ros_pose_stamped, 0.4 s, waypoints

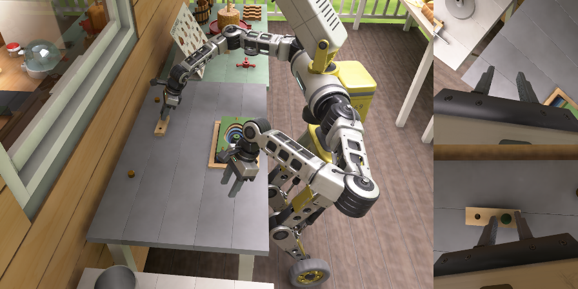R 617 -211 44, 41 3 -91, 8 -100 0, 35. L 397 332 170, 36 11 -93, 30 -95 0, 45. Base. Camera 480 1007 956, -5 -74 -67, -100 9 -2
right_pose: {position: {x: 0.6173, y: -0.2110, z: 0.0439}, orientation: {x: -0.977, y: -0.039, z: -0.211, w: 0.008}}
right_gripper: {position: 0.0346}
left_pose: {position: {x: 0.3965, y: 0.3317, z: 0.1696}, orientation: {x: -0.970, y: -0.149, z: -0.190, w: 0.028}}
left_gripper: {position: 0.0449}
base: {forward: 0.0000, left: 0.0000, turn_left: 0.000}

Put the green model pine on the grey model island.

right_pose: {position: {x: 0.6173, y: -0.2110, z: 0.0373}, orientation: {x: -0.977, y: -0.039, z: -0.211, w: 0.008}}
left_pose: {position: {x: 0.3963, y: 0.3317, z: 0.1697}, orientation: {x: -0.970, y: -0.149, z: -0.190, w: 0.028}}
